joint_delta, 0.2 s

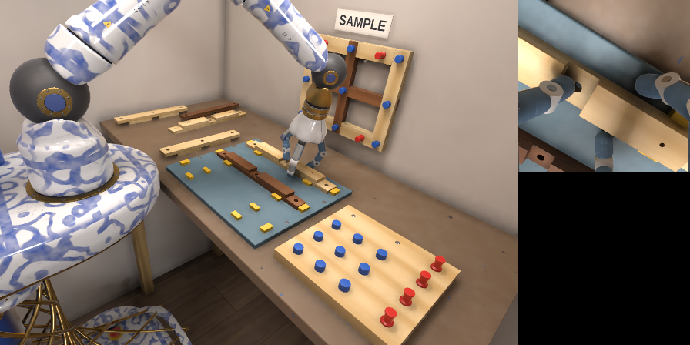R joints 7 45 -23 90 32 58 47, 536 -147 882, -1 21 -98, -2 -98 -21, 61, tips 0 -36 147, 33 19 147, -35 20 147. Torso joints 538. Base. Camera -25 -615 1276, 58 63 -51, 76 -65 6

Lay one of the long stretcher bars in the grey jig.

R501503500497500502500501t500500500i504504501m504498500 B500500500
